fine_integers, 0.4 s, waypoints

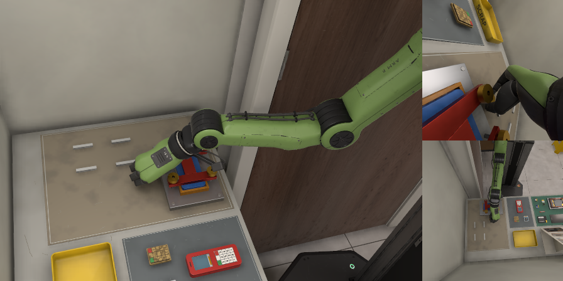R 668 -167 837, 26 -39 -88, 84 55 0, 11, tips 15 28 125, 15 64 126, 6 44 74, -10 40 66. Base. Camera 670 477 1706, -15 -65 -74, -99 10 11
66824,-16676,83705,12799,23701,-3126,1146,1468,2757,12454,1489,6428,12623,639,4378,7423,-989,4004,6577,0,0,0

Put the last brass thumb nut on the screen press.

66792,-16690,84055,12791,23731,-3120,0,1569,4027,12100,1702,5080,12173,639,4379,7125,-989,4004,6277,0,0,-2
